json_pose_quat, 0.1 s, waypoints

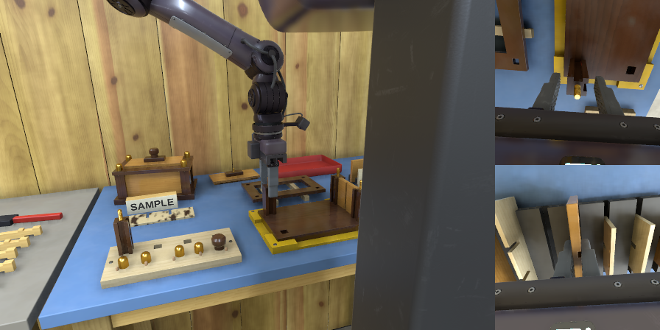R 470 -332 67, 0 0 -100, -98 -18 0, 9. L 377 81 87, 0 0 -100, -98 -18 0, 46. Base. Camera -297 173 351, 95 -6 -29, -8 -100 -4
{"right": {"position": [0.470, -0.332, 0.067], "rotation": [0.002, -0.768, 0.640, -0.002], "gripper": 0.009}, "left": {"position": [0.377, 0.081, 0.087], "rotation": [0.000, -0.769, 0.639, 0.001], "gripper": 0.046}, "base": [0.000, 0.000, 0.000]}

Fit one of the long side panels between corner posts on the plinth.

{"right": {"position": [0.470, -0.331, 0.093], "rotation": [0.002, -0.772, 0.636, -0.001], "gripper": 0.000}, "left": {"position": [0.371, 0.097, 0.122], "rotation": [0.002, -0.770, 0.638, 0.004]}, "base": [0.000, -0.001, 0.000]}
